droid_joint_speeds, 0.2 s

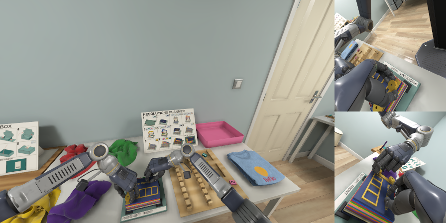R joints 32 47 -56 78 95 -75 -65, 493 -13 83, 1 44 -90, 0 90 44, 0, tips 15 39 122, 16 59 125, 6 44 74, -10 40 66, -22 39 59. L joints 37 81 -89 82 116 -79 -75, 440 86 86, 0 1 -100, 45 89 1, 24, tips 15 -27 124, 24 -66 126, 6 -67 125, -11 -43 56, -22 -42 50. Torso joints 480. Base. Head -12 24. Camera 121 -19 616, 89 -19 -41, -21 -98 0

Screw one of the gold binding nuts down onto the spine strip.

[0.00, 0.01, 0.00, 0.00, 0.00, 0.00, 0.01, 0.74, 0.000, 0.007, -0.001, 0.000, 0.000, 0.000, 0.000, 0.000, 0.000, 0.000, 0.000, 0.000, 0.000, 0.000, 0.000, 0.66, 0.13, -0.27, 0.95, -0.56, 1.33, 2.01, 0.71, 0.000, 0.000, 0.000, -0.001, -0.006, -0.001, 0.000, 0.005, -0.001, 0.001, 0.006, 0.006, 0.000, 0.000, 0.000, -0.006, 0.000, 0.000, 0.00, 0.00, 0.00]
